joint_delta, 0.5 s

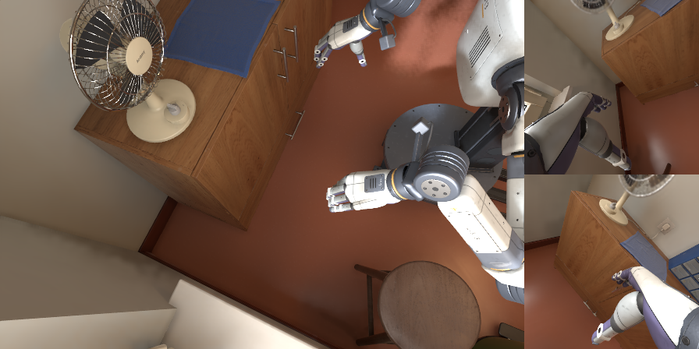R joints 101 16 -83 117 68 -101 98, 450 32 294, 0 0 -100, 100 0 0, 96, tips 15 -12 123, 21 106 124, 4 106 125, -13 107 122, -28 104 102. L joints -8 74 43 130 79 -94 28, 396 408 310, 0 0 -100, -100 0 0, 96, tips 15 12 123, 21 -106 124, 4 -106 125, -13 -107 122, -28 -104 102. Torso joints 442. Base. Camera 481 638 1038, 18 -34 -92, -98 -12 -15

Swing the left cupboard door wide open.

R501500501501501500500500 L501501501500501499501500 T443 B500500500
